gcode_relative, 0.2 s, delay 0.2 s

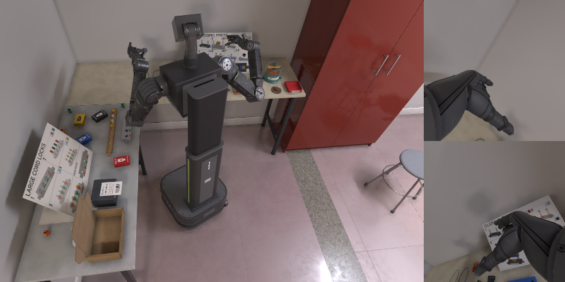R 347 -461 365, 66 68 -32, 72 -70 1, 81, tips 13 -10 103, 18 89 104, 3 90 105, -11 90 102, -24 88 86. L 515 80 393, 67 -72 -17, -74 -64 -21, 60, tips 13 11 103, 13 -88 104, 5 -37 66, -9 -33 59, -18 -33 54. Base. Camera -923 597 1309, 50 -40 -77, -56 -82 6

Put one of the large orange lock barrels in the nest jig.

T2 G91 G1 X-1.7 Y11.5 Z-7.3 A0.0 B0.0 C0.0 S55.2
T2 M100 (thumb) 0.1 -4.7 0.9
T2 M100 (index) -0.7 6.4 1.1
T2 M100 (little) 0.0 0.4 -1.0
